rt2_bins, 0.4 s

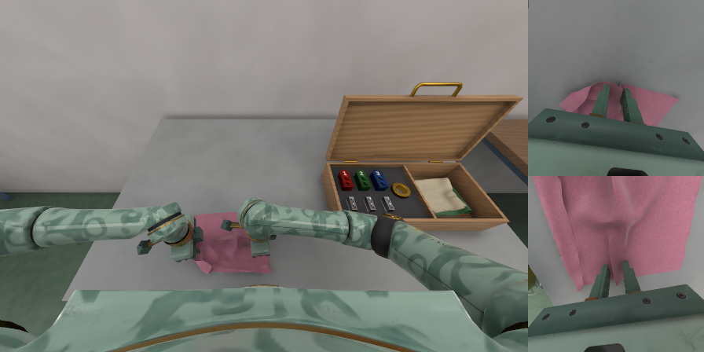R 274 13 13, 0 0 -100, 99 11 0, 22. L 264 214 13, 0 0 -100, 98 20 0, 23. Base. Head 0 54. Camera 122 0 591, 58 0 -81, 0 -100 0

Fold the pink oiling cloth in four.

0 129 128 128 128 128 128 220 128 129 128 128 128 128 222 128 128 128 128 128
